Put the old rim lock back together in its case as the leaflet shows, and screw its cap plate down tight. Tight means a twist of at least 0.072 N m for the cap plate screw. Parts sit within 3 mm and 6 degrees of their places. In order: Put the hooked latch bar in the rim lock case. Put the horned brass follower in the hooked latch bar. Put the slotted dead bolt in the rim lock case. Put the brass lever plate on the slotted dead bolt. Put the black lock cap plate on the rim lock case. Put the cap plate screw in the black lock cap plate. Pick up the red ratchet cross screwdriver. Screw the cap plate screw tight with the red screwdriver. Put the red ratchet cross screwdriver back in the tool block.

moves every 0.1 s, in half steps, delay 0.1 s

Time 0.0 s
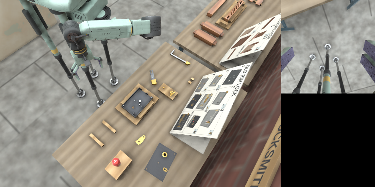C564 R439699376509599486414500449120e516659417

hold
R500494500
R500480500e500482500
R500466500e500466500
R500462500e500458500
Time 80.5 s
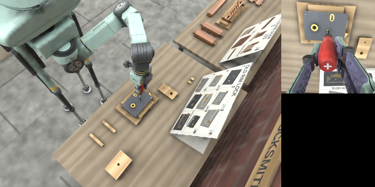C564 R504686348502600498551501586026e485655433

R502514500500384502500e491488503
R502514500500382502500e498496500
R500514500500384502500e504504499
R500514500500386500500e509512497
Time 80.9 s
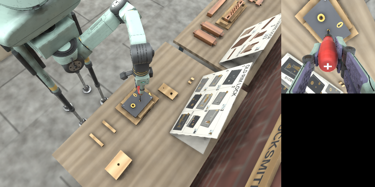C564 R504686348503600500470501595026e482650433

R500514500500384502500e502502498
R500514500500386502500e502502498
R500514500500386500500e507508495
R500514498500384500500e500502498
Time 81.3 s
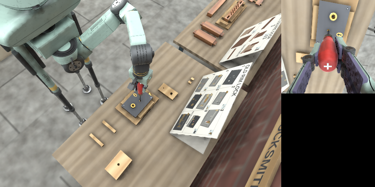C564 R504686348502600501409502541026e482650432

R502514500500386502500e502502498
R502514500500384502500e506508499
R502514500500384502500e502502500
R500514498502384500500e502504500
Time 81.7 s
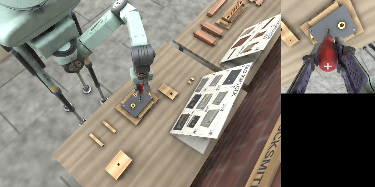C564 R504686348500600502408501460026e483650431

R500514500502384500500e498498502
R500514500500384500500e497500504
R502514500500384502500e503510505
R500514500502386502500e508514501
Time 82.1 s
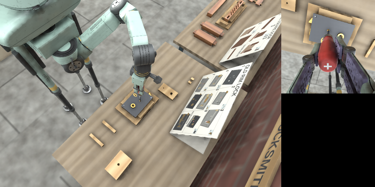C564 R504686348499600501467501405026e482649431

R500514498502384502500e499504504
R500514500502386500500e499504506
R500514500502384502500e503510505
R502514500500388502500e503510507
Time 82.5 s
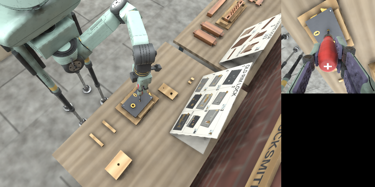C564 R504686348499600499548500412026e482650432

R502514500500404502500e505514505
R500514500502432502500e504510503
R500514500502484502500e508514499
R500514500502538502500
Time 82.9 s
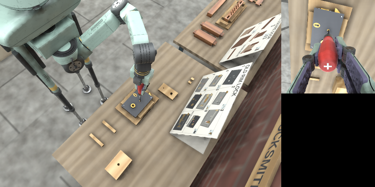C564 R504686348499600498589500454026e482651433

R500514500502580502500e521530495
R500514500502604502500e526538492
R500514500502612502500e519530493
R500514502502616500500e513522494
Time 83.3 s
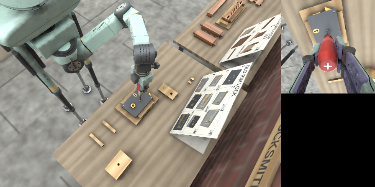C564 R504686348498600500547501412026e486656431

R500514502500614500500e504510499
R502514500502614502500e504508501
R502514500502616502500e504506499
R500514500502616500500e498496502
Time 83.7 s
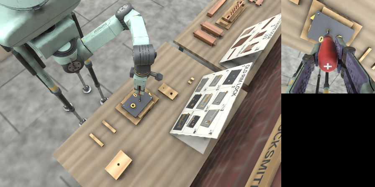C564 R504686348499600501467501405026e487658430

R500514500500616500500e500504502
R502514500500614500500e502508502
R502514500502618502500e502506502
R502514500502616500500e501504504
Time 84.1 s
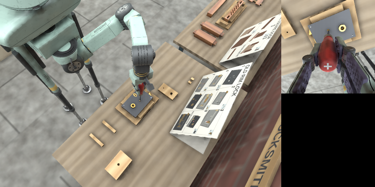C564 R504686348500600502408501461026e487657430

R502514500500616500500e499504506
R502514500500614502500e499506508
R502514498500616502500e503512505
R502514498502616500500e501508504
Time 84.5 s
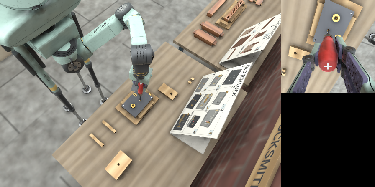C564 R504686348502600501409502542026e487657431

R502514498500616500500e503512505
R502514500500614500500e501512508
R502514498500618500500e497502508
R500514498500618500500e499506506
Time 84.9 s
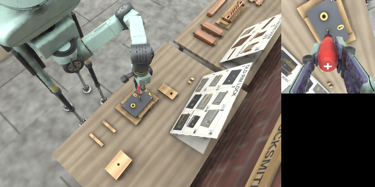C564 R504686348503600499470501595026e487658431

R500514498500616500500e503512505
R500514498500616502500e503512505
R500514498502614502500e506514501
R500514498502614502500e509516497
